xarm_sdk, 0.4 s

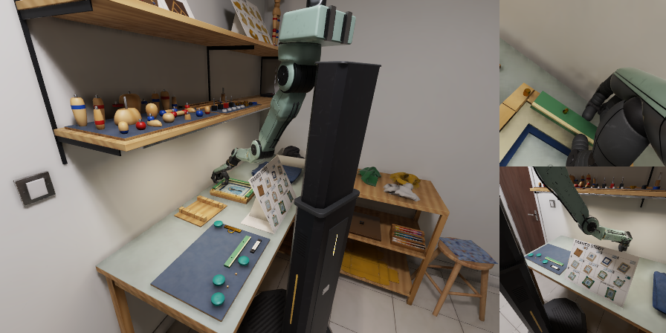R 703 -61 32, -1 1 -100, 90 43 0, 13, tips 22 34 129, 24 77 131, 8 54 76, -13 52 68. Base. Camera -497 704 741, 71 -60 -38, -64 -77 3
arm.set_servo_cartesian([703.0, -61.5, 32.4, -179.9, -0.9, 115.7])
arm.set_gripper_position(93)
arm.move_thumb(22.3, 33.7, 129.0)
arm.move_index(23.7, 76.7, 130.7)
arm.move_middle(8.1, 54.2, 76.0)
arm.move_ring(-13.5, 51.6, 67.7)
base.move(0.0, 0.0, 0.0)

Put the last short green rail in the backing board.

arm.set_servo_cartesian([701.9, -61.2, 43.6, -179.9, -0.9, 115.7])
arm.set_gripper_position(179)
arm.move_thumb(22.2, 24.8, 130.0)
arm.move_index(22.8, 85.6, 129.8)
arm.move_middle(8.1, 53.2, 82.0)
arm.move_ring(-13.5, 49.6, 73.7)
